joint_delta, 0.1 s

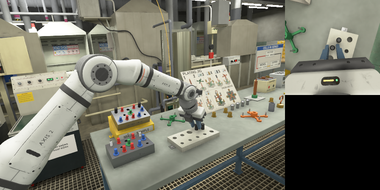R joints 11 42 74 8 38 162, 798 -148 46, 46 2 -89, 3 -100 -1, 23. Torso joints 385. Base. Camera 139 -493 415, 66 71 -26, 71 -70 -9

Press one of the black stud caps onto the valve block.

R499501498496503505500 B500500500
